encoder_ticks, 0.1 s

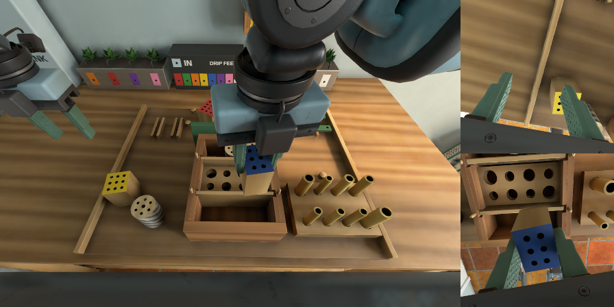R joints 138 21 -82 117 112 -94 89, 354 -38 207, 0 0 -100, 15 -99 0, 38. L joints 143 62 -102 113 104 -95 49, 456 319 166, 0 0 -100, -1 -100 0, 58. Torso joints 382. Base. Head 0 53. Camera 198 0 436, 60 0 -80, 0 -100 0
3615,2288,1111,3383,3328,974,3066,38,3674,2758,892,3329,3230,969,2607,58,382,0,0,2048,2048,2651

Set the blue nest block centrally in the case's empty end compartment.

3614,2233,1086,3401,3312,1018,3217,28,3674,2757,893,3328,3230,970,2607,58,382,0,0,2048,2047,2650
